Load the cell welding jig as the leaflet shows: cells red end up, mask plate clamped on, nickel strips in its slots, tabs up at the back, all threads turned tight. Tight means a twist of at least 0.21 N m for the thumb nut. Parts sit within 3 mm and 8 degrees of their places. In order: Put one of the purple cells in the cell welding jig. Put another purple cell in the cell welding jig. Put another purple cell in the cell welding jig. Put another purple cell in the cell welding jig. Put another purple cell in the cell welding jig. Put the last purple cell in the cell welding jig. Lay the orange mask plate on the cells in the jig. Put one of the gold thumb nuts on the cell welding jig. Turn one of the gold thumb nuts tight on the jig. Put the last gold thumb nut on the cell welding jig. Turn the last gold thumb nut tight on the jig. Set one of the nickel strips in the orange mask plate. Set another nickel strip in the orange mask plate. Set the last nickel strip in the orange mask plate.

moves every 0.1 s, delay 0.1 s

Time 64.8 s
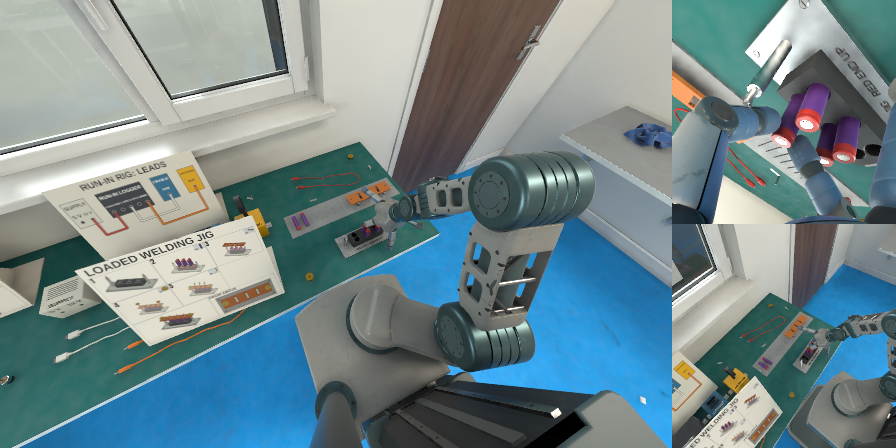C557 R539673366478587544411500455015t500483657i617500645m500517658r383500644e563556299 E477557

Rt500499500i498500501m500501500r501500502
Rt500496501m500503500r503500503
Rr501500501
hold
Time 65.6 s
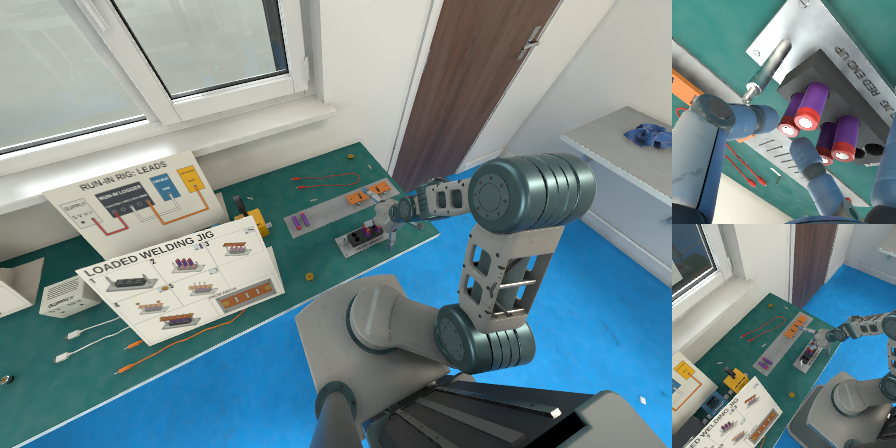C557 R540670365478587544411500455023t500479657i615500645m500521658r385500646e563554296 E477557

R490490502488500494500t500501500i505500496r495500496
R482495504485500492500i507500495r494500495
R474498506484500492500i506500495r494500495
R461499509485500492500i504500496
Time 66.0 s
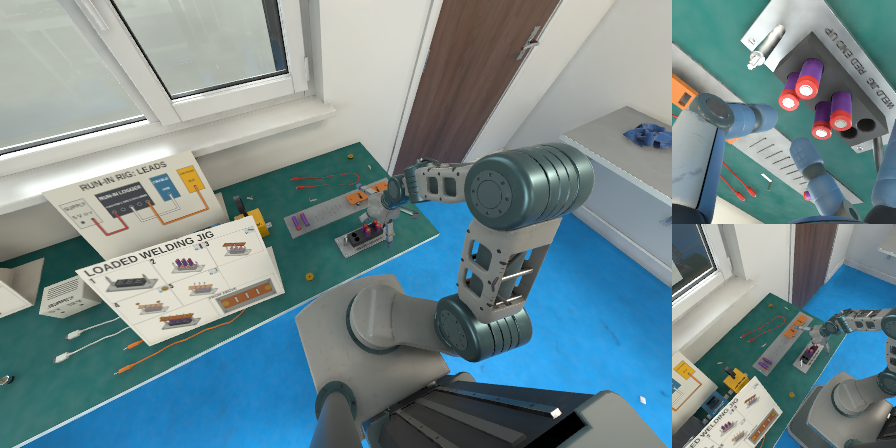C557 R533667366487596526410500455022t500480657i621500641m500521658r379500641e559554301 E477557

R450500513486500493500r497500497
R444500514488500494500e467518540
R443501514489500494500i501500499
R444503513491499495500
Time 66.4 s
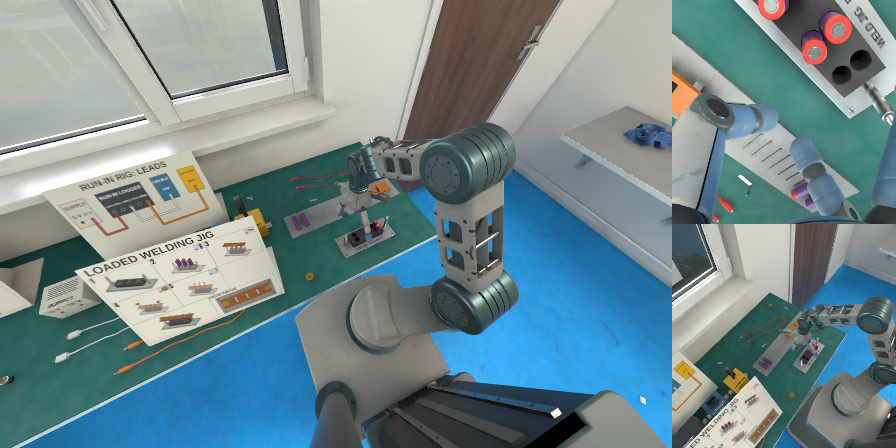C557 R511667371497600507410500456022t500480657i623500639m500521658r376500639e546560318 E477557

R444506515493499497500
R446511515496500498500
R447514514
R448517514500500500500e465525523
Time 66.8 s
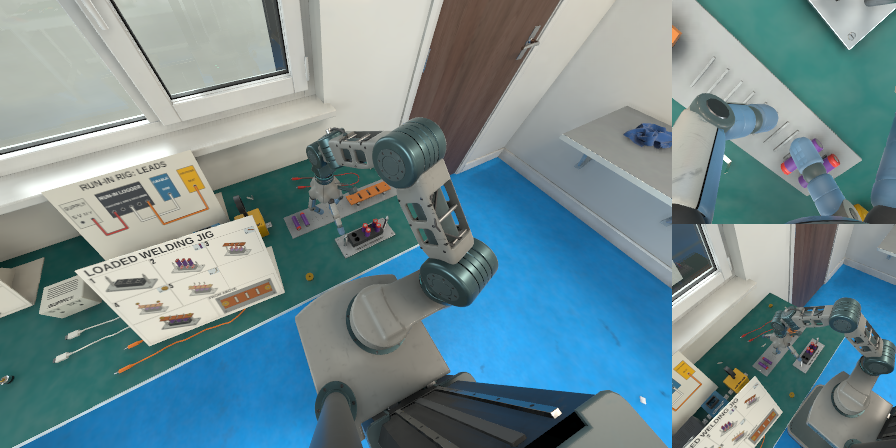C558 R488671377501600500410501455022t500480657i624500638m500521658r376500638e530569332 E477557

R450517513e466525521
R459514511e472522516
R470510509e480516511
R485505505e490506506
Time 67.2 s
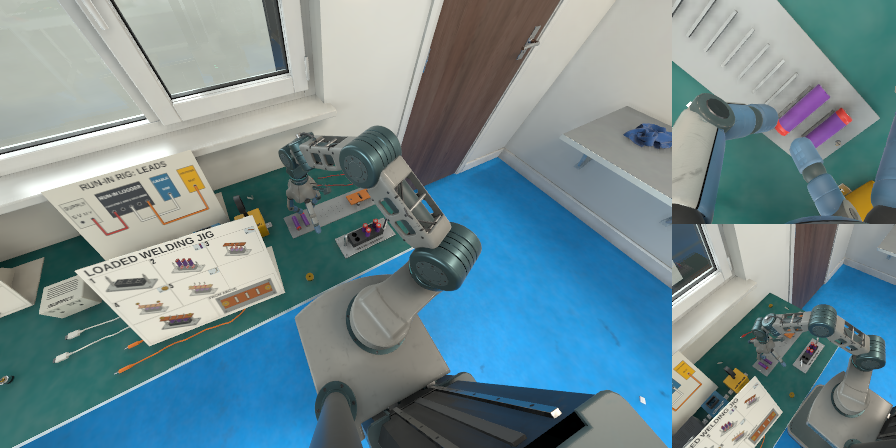C557 R470677382501600499411501455022t500480657i624500638m500521658r376500638e518579340 E477557

R495502502e498500501
Re501499499
hold
R501502500
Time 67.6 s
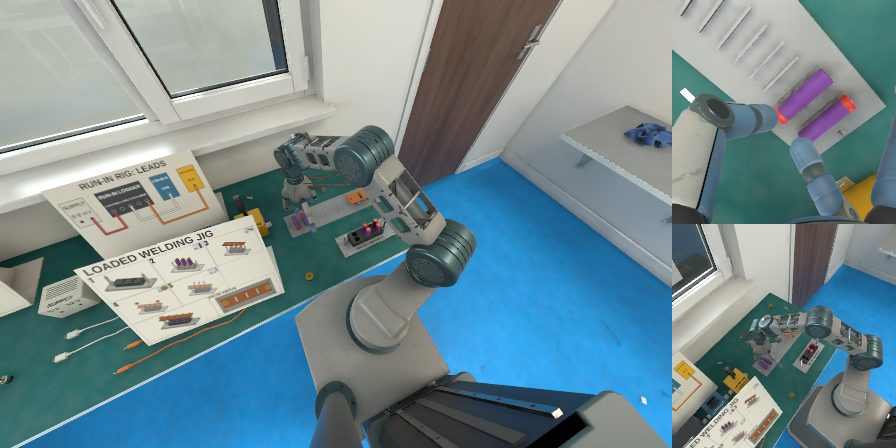C557 R469677383500600500411500455022t500480657i624500638m500521658r376500638e517578341 E477557

R500508500502499501500
R499515499504498502500
R499517499503498502500
R499515499502499502500
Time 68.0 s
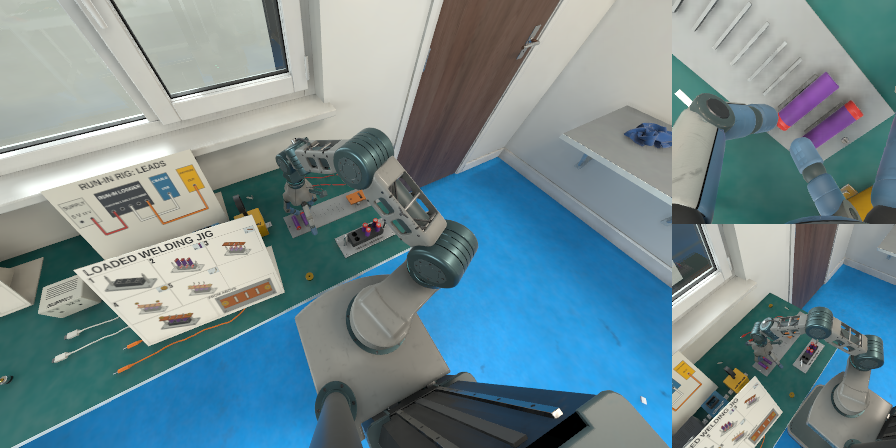C557 R469682383498600504412500453022t500480657i624500638m500521658r376500638e516579340 E477557

R500514500
R501511500
R500506500
hold
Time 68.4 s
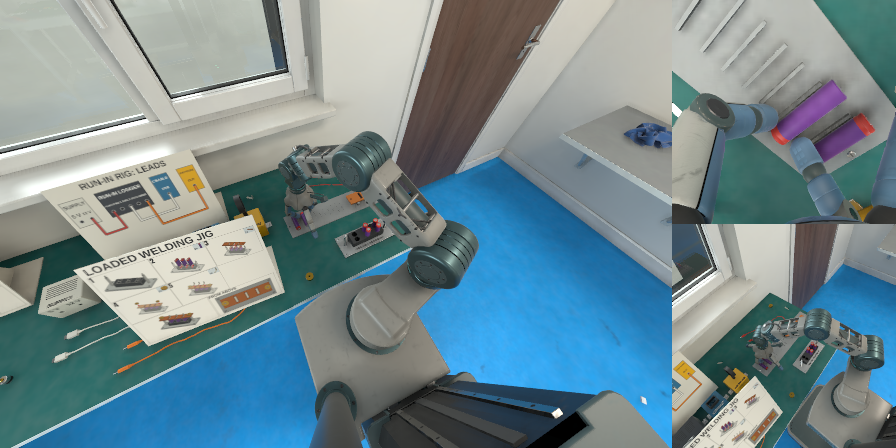C558 R469686383497600504412500453021t500480657i624500638m500520658r376500638e516581340 E477557

hold
Rt500505500m500495500
hold
Rt500505500m500495500
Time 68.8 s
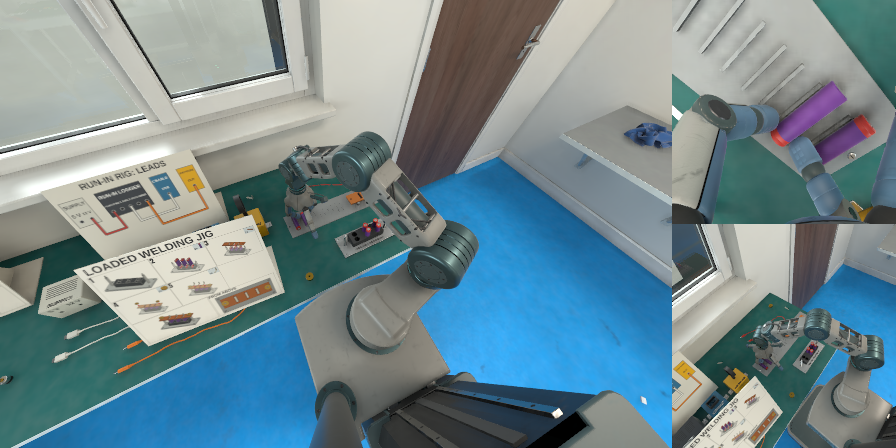C557 R469686382497600504412500453015t500483658i624500638m500518658r376500638e516581340 E477557

Rt500501499m500498499
R499501502t500501499i499500501m500498498r501500501
R495501509
R491500517i498500502r502500502
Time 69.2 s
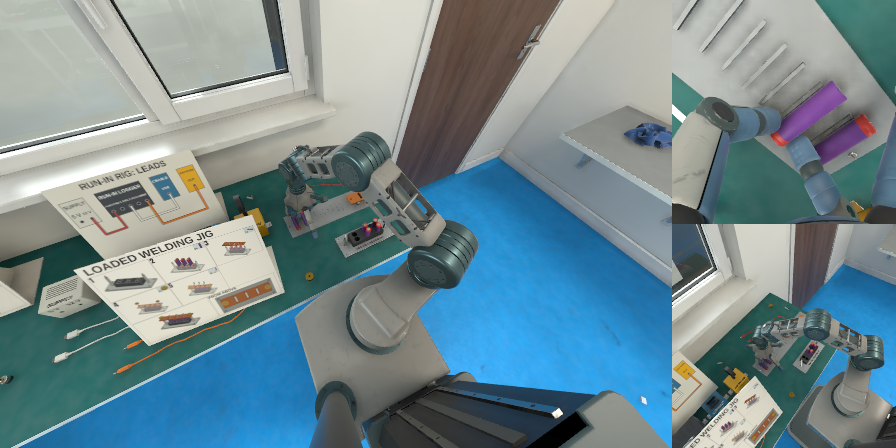C557 R468687384497600504412500453015t500483657i623500639m500517657r377500639e515582342 E477557

R489500520e492512512
R490500519m500498500
R495500512t500501500i501500500m500499500r499500500
Rt500499500i501500499m500501500
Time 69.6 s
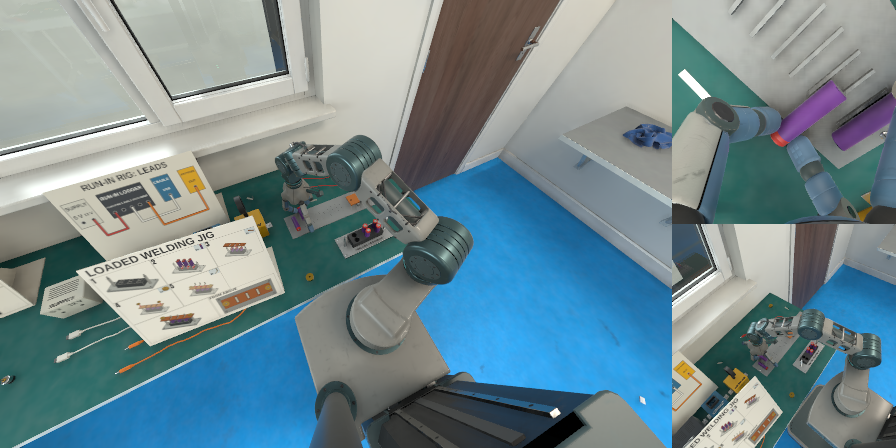C558 R464688391498600504412500453015t500483657i622500640m500518658r378500640e512587346 E477557

Rt500497500m500503500
R500500500
Rt500498500m500501500
Rt500499500i501500499r499500499
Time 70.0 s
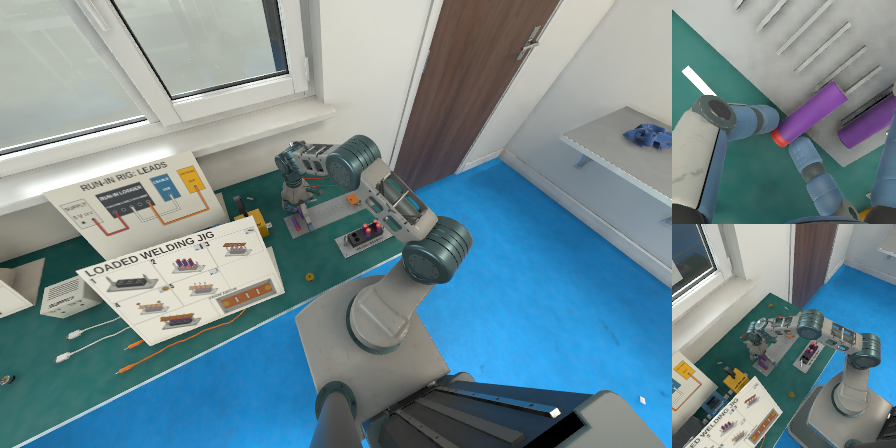C558 R464688391497600504412500453020t500481657i623500639m500520658r378500640e512587346 E477557

R500502500
R500504500t500505500i501500499m500495500r498500498
Ri501500499r499500499
Rt500505500m500495500
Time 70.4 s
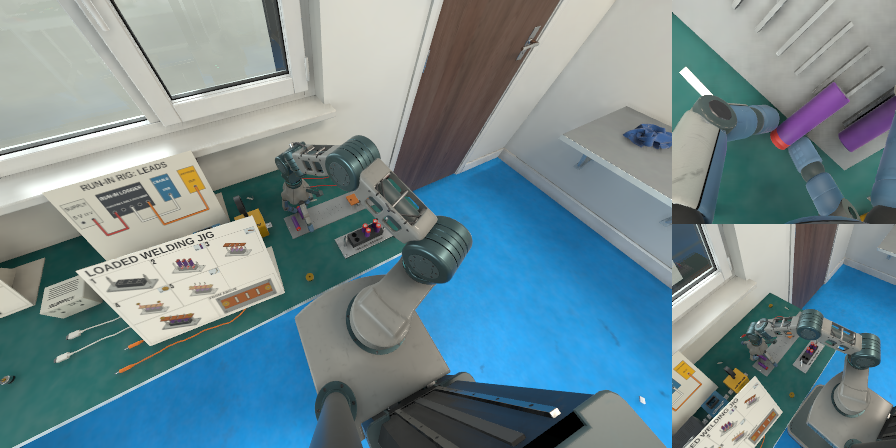C557 R464689391497600504412500453015t500483658i624500639m500518658r376500638e512588346 E477557

Rt500501499m500497498
R500500500i499500501r502500502
R501495498500500499500i498500502r503500503
R501488497499500499500m500498499
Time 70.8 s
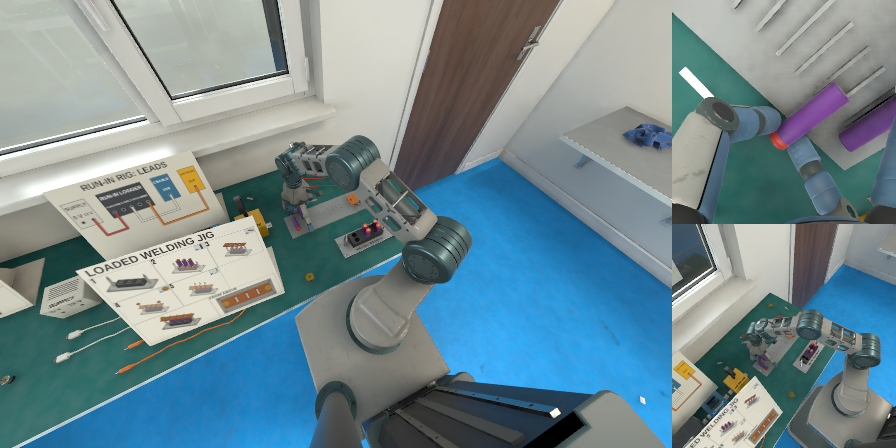C558 R464688391498600504412500453015t500483658i623500639m500517657r378500640e512587346 E477557

R502484495498500499500
R504484494
R505485492498500499500
R505486490
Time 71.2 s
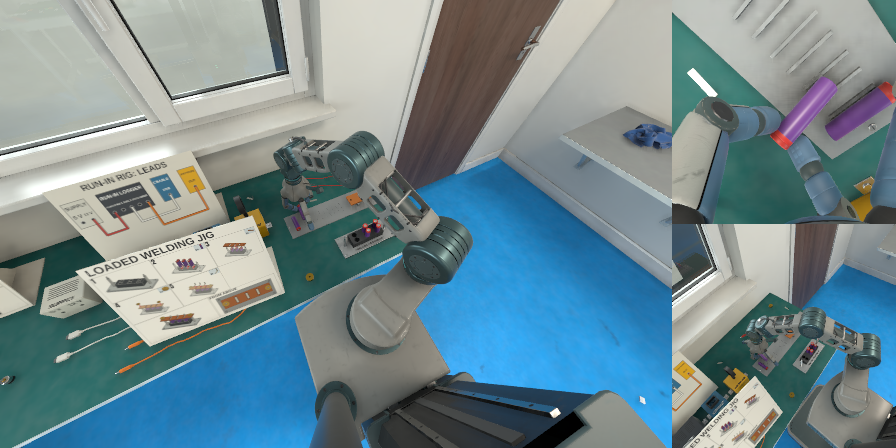C557 R466681389499600502412500453015t500483657i622500640m500517657r379500641e514583344 E477557

R505489489498500499500
R505491490
R504495494499500499500
hold
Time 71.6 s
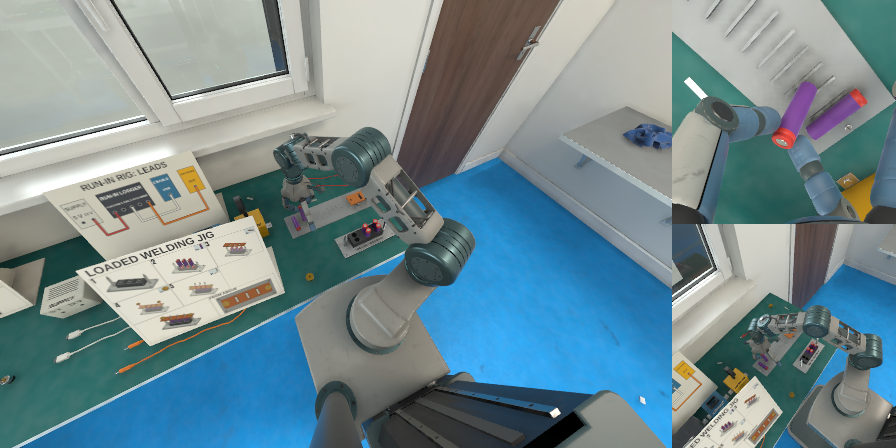C557 R468678385500600501412500453015t500483657i622500640m500517657r379500641e516579342 E477557

hold
hold
Rt500503499i499500501m500496498
R500498499i497500502m500495498r501500501
R502489497i496500503r503500502
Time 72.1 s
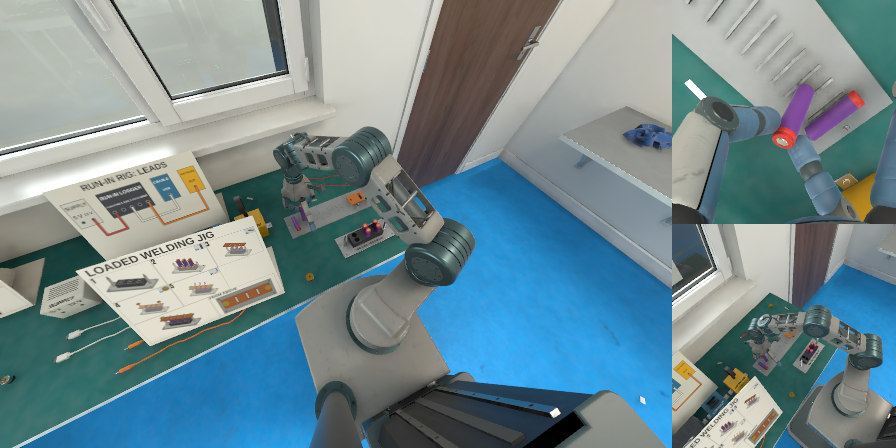C557 R468678385500600500412500453015t500483657i622500640m500517657r379500641e516579342 E477557

R506478494500501500500t500503499i495500504m500494498r504500503e509491491
R518473491500502500500i493500505r504500503
R531475487501502501500t500504498i493500505r507500505
R543482486i493500505m500494497r507500505
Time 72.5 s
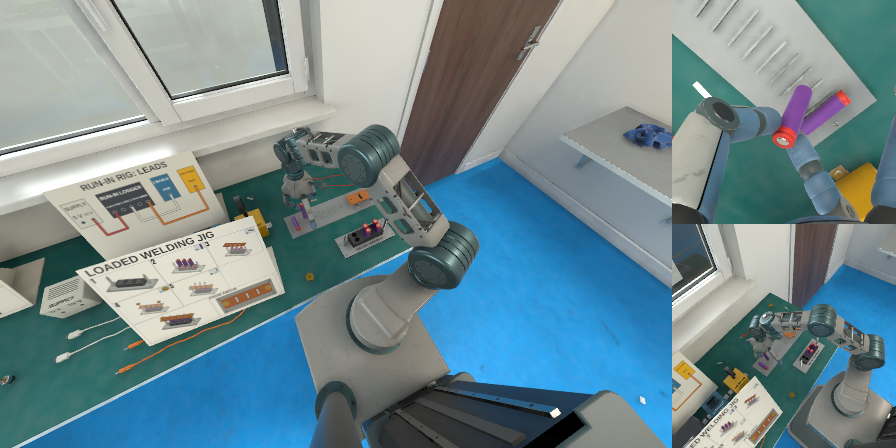C558 R473669382500600501411500455014t500483658i615500646m500516657r383500644e524572335 E477557

R550490485501500501500i494500504m500495497r507500505
R552494485501500500500m500494497r505500503
R552494484502500500500m500495498
R550496480503500501500i498500501m500493497r502500501
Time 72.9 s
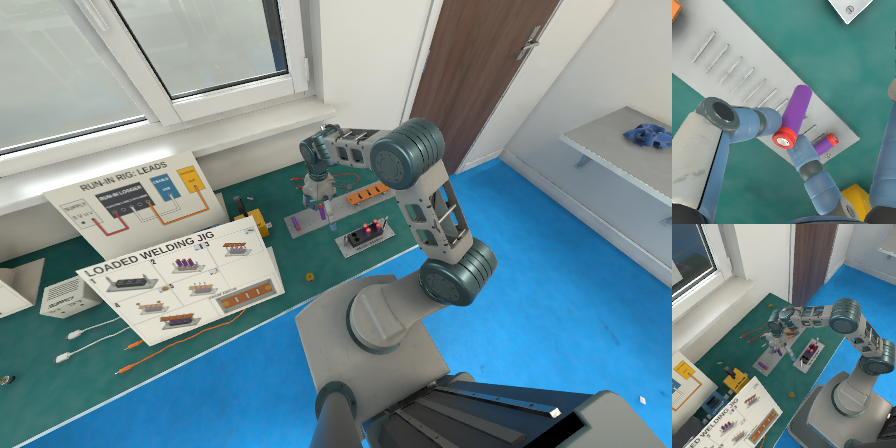C557 R494664375498600504410500455014t500484657i609500650m500517657r391500650e538563324 E477557

R548499475504500502500i498500501m500494498r502500501e532483462
R543502467507500504500i499500501m500494497r501500501e530482456
R538504462509500504500t500504498i499500501m500493496r502500501e528478457
R529505466508500504500t500503499m500494497r501500500e522481466
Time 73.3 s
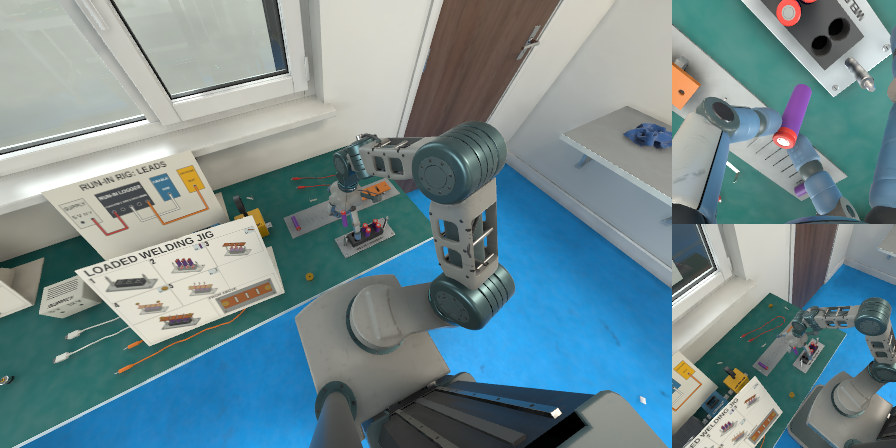C557 R513664363493599513411500455014t500484657i607500651m500517657r393500651e551554306 E477557

R520505475506500503500i500500499r499500500e516487477
R511503486i501500499m500495498
hold
Ri502500499r499500499
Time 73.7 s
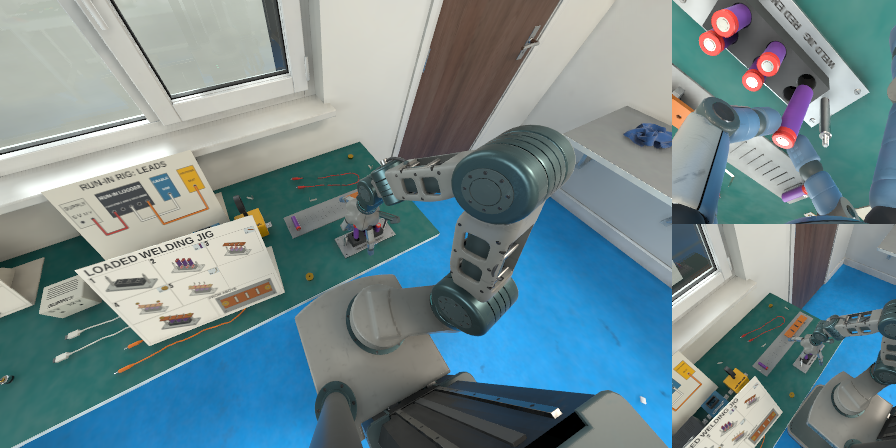C557 R520665355490597521411500455014t500484657i607500651m500517657r392500651e556550300 E477557

Rr498500498
hold
R500501501498500499500i502500499m500495498
R500502502496500498500r499500499
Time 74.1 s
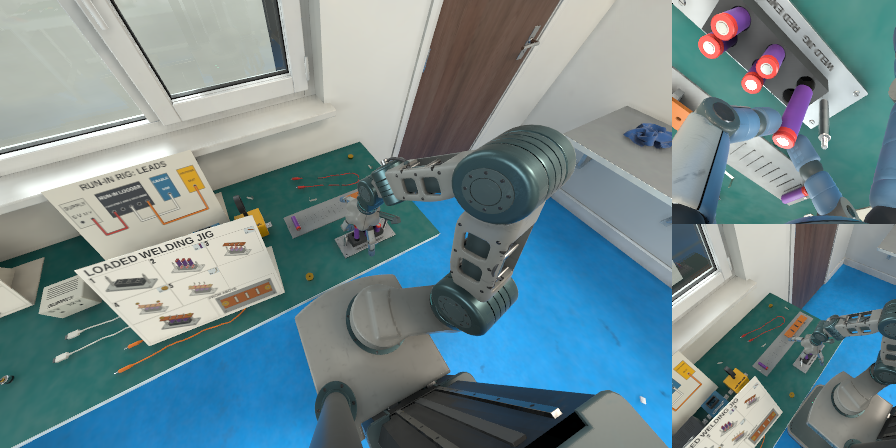C557 R520666355490598520411500455014t500484657i609500650m500517657r391500649e555550301 E477557

R499502502495500498500i502500499r499500499
R499502502495500498500
R499502502496500498500
R499503501496500498500
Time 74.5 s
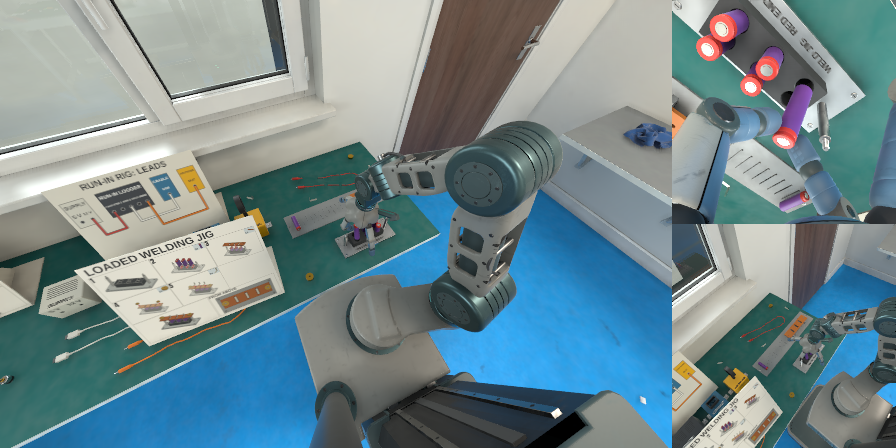C557 R520667355493599513411500455014t500484657i611500648m500517657r390500648e554552305 E477557

R499504501
R499505501499500499500
R499503501
R499501502
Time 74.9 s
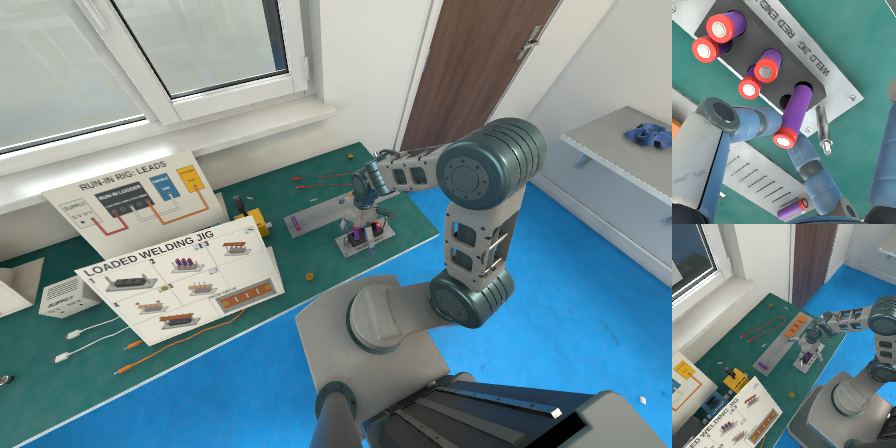C557 R520668356495599510411500455014t500484657i611500648m500517657r390500648e552552307 E477557

R500501501501500500500
R500502499501500501500
R501502497503500502500
R502502496505500502500
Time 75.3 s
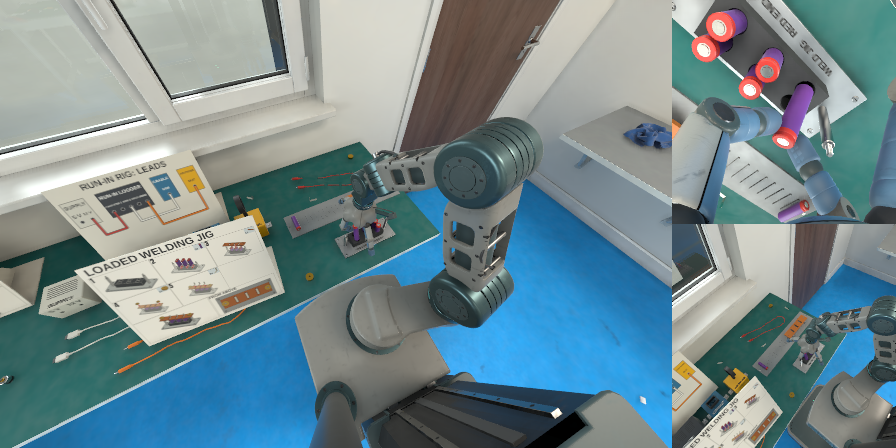C558 R520669356494599511410500455014t500484657i611500648m500517657r390500648e552552307 E477557

R502501495508500504500
R503501494511500506500
R504501492512500506500
R504501493510500505500
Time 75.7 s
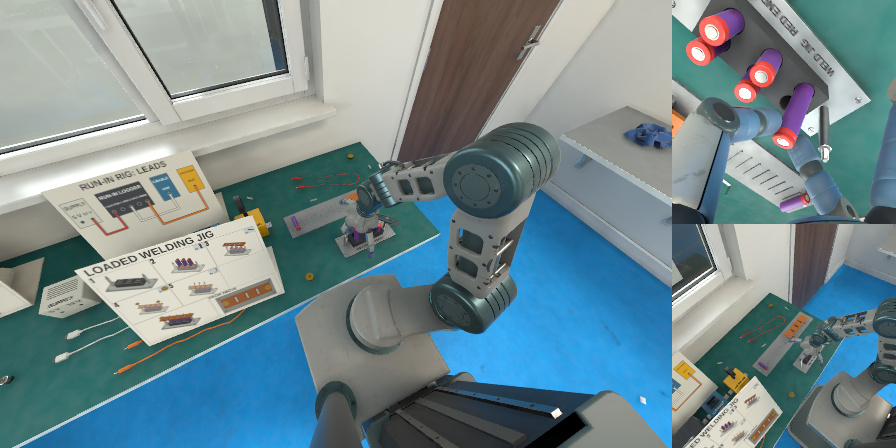C557 R521670354488596524411500455014t500484657i611500648m500517657r390500648e555551300 E477557

R502502496506500503500
hold
hold
R500500500
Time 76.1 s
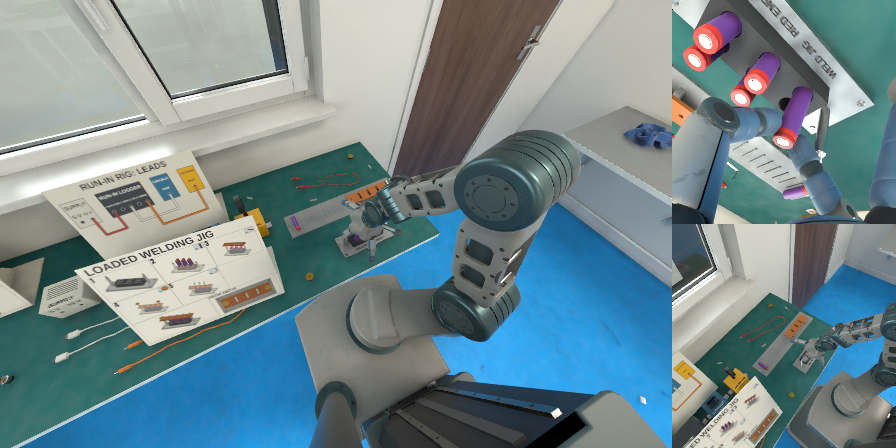C557 R521670353484594531411500455014t500484657i611500648m500517657r390500648e555550297 E477557

Rt500502499m500496498r499500500
R500501499501500501500i501500499r498500499
R501501498502500501500i503500498m500497498r497500499
R501501498503500501500m500497499r497500498
R501502498503500502500t500501500i504500497m500497499r497500498
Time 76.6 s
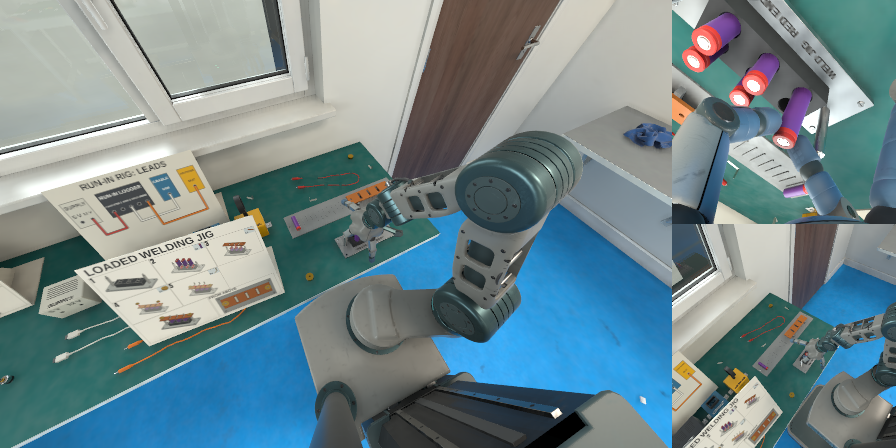C557 R522670352483593534411500455014t500484657i613500647m500517657r386500647e555550297 E477557

R501502498503500502500r496500497
R501501498503500501500i503500498m500497499r495500496
R501501498503500501500i502500498
R500502499503500502500i502500499r497500497
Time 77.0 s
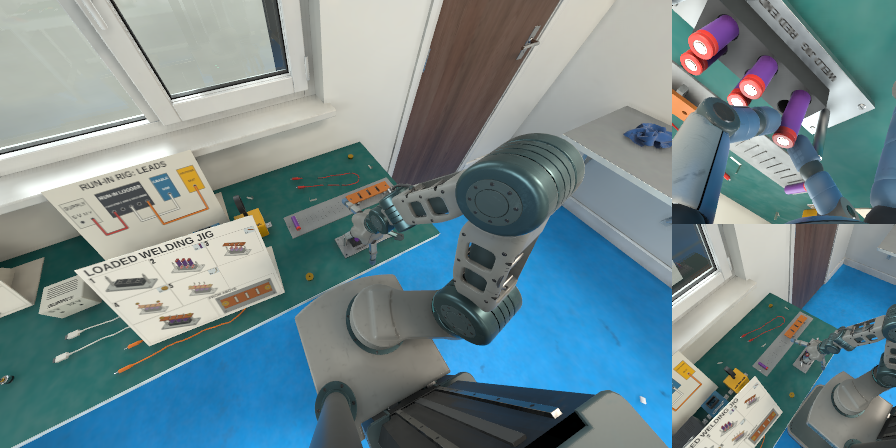C557 R522671351481591538411500455015t500483658i617500644m500517658r381500643e555550296 E477557

R501506499r498500498
R500509499t500501499m500498499r499500499
R500506499501500500500i499500500m500499500r500500501
Rt500499500m500501500
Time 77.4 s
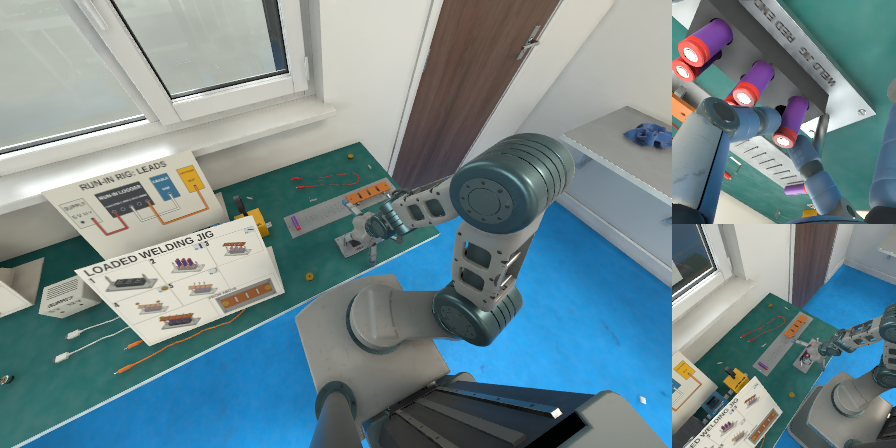C558 R522674351480590540411500455015t500483657i618500644m500517658r380500642e554551297 E477557

R500500500t500497500i499500500m500503500
Rt500496500m500504499
Ri501500500m500503500
R500498500i503500498m500501500r498500498
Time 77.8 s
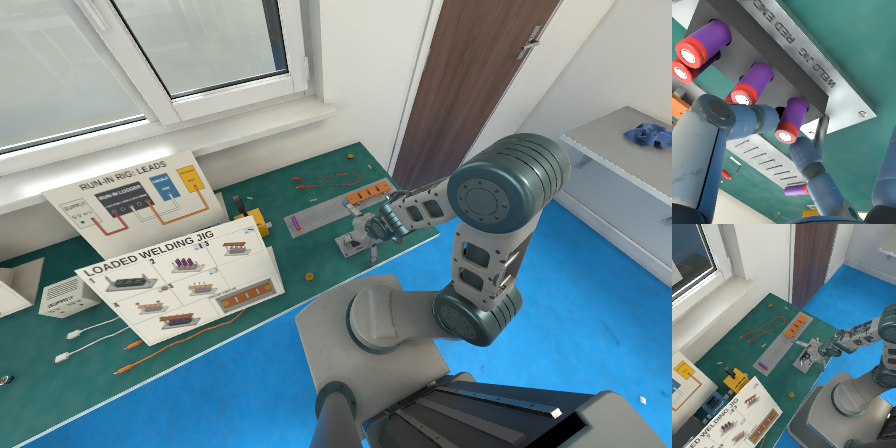C557 R522674351480589540411500455022t500479657i617500644m500521657r381500642e554551297 E477557

R500489500i504500497e506497487
R499480501499503500500i503500497r497500498
R492478505497516499500i503500497r497500498
R485483512495531499500t500501500i503500497
